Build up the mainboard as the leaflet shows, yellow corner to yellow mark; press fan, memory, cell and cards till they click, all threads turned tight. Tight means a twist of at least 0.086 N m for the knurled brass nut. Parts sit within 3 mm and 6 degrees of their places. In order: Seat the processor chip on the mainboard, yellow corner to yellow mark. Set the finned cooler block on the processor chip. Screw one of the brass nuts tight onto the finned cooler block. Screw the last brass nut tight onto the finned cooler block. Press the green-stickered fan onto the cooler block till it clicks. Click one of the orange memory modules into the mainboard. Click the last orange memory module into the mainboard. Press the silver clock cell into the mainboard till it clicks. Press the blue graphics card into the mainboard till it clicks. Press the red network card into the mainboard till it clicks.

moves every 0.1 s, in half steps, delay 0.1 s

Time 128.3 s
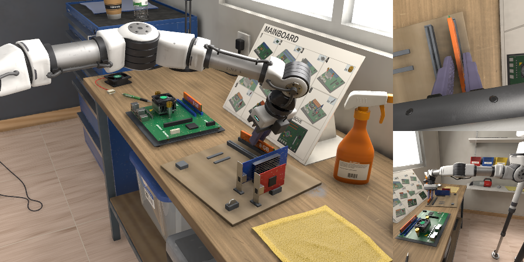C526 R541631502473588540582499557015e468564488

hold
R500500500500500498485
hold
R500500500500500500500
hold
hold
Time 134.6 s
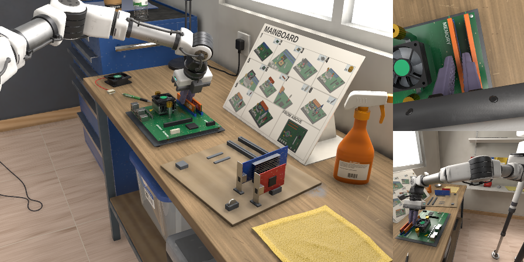C526 R492628568479587544589499545013e419554522

hold
R500486498502504500503
R499470496504510499500
R501458486504514501500
R505460471504518501500
R511464449504522501500
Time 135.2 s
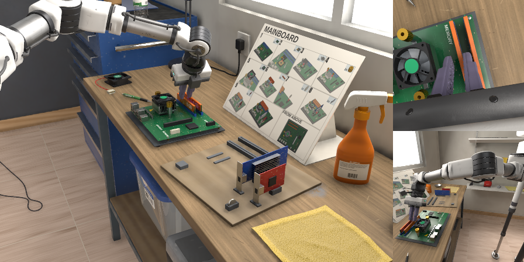C526 R491623567482586547592498540016e416551522

R512470433504524501500e485464497
R517474414502528502500e489462494
R517480403502530500500e491466494
R519486395502532500500e495470493
R521490390502534500500
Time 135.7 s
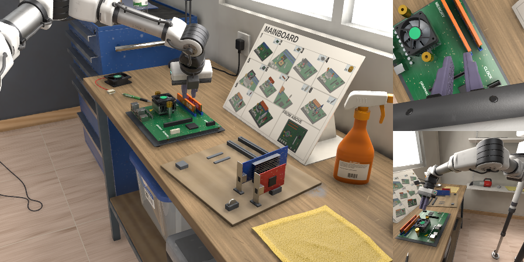C526 R495615546494584554599497515016e412542521

R522494386502536502500
R522498386502538500500
R522502386500538500500e519488492
R522504386500538500500e528488489
R523506384500538500500e534492488
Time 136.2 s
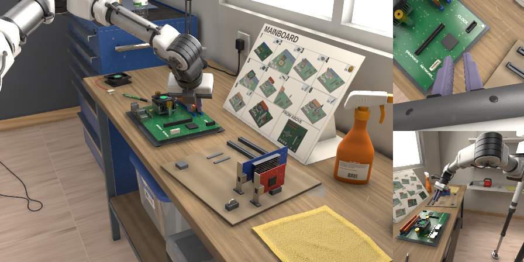C526 R501615516512583555598498482016e415538520

R523508384500538500500
R524510386500538500500
R524510386502538500500
R526512385502536500500e559504479
R528516385500536500500e564506474
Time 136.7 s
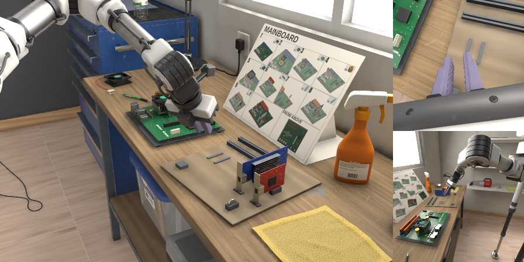C526 R507617486530582549587499450016e425538516

R530518385500534500500e570512469
R530518387500532500500e573518464
R531520391500528500500e574520460
R531522395500526500500e573522456
R533522404500524500500e567524455
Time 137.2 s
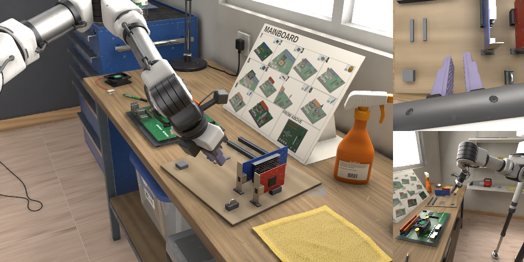C526 R514622457542582539569499428016e444541507

R531522415500520500500e559522457
R526522432500516498500
R521522447500512498500
R513514469
R506504489500502500500
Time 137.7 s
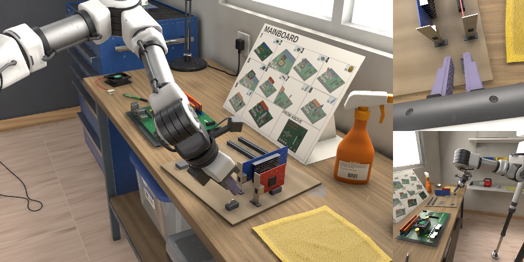C526 R521627439548581533558499418016e458547497

R500500500
hold
hold
R500508500
R500516500
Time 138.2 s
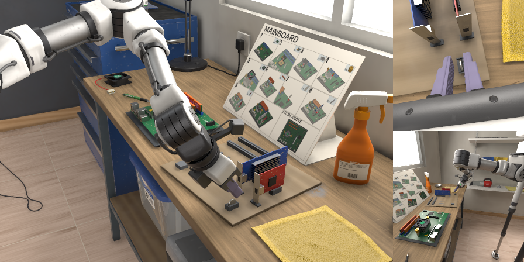C526 R521628438548581533558499418016e459547496

R500522500
R500520500
R500516500
R500510500
R500506500
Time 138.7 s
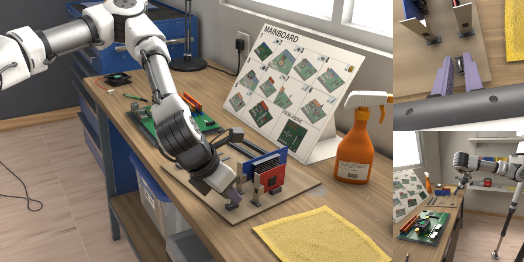C526 R521632438548581533558499418016e460550496

hold
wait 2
R500500500500502500484
hold
R500500500500500500500
hold
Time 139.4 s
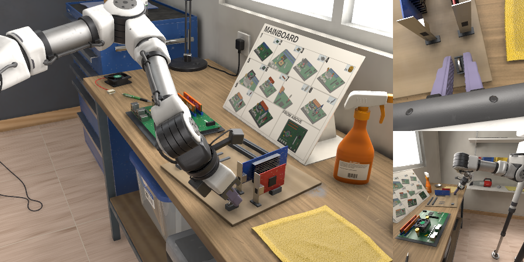C526 R522633438548581532557499418016e460551496

hold
hold
hold
hold
R500482500500502500500
R498464502498504498500
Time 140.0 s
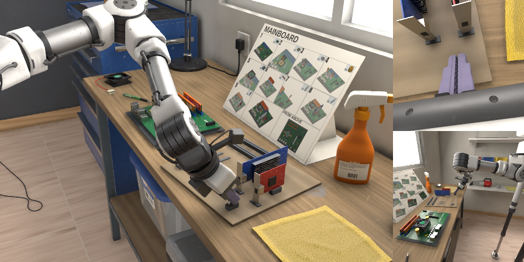C526 R521633438548581532557499418002e460551496

R491452518498506498500
R487452539498506498500e450458536
R483456560498506498500e433456545
R480460577500506498500
R480464591
